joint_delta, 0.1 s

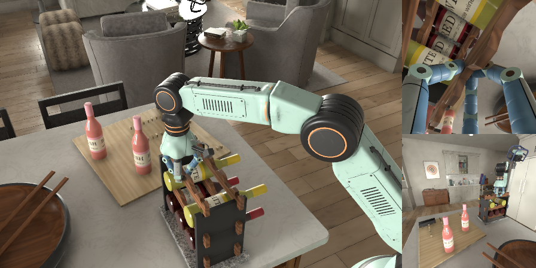R joints 52 33 63 3 83 -53, 366 -459 270, -2 2 -100, 100 0 -2, 5, tips 0 -15 144, 5 7 141, -5 7 141. Torso joints 320. Base. Camera 625 222 954, -34 -72 -60, -90 43 -2

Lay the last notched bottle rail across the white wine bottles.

R499497508499491501512t500526483i478483478m521483479
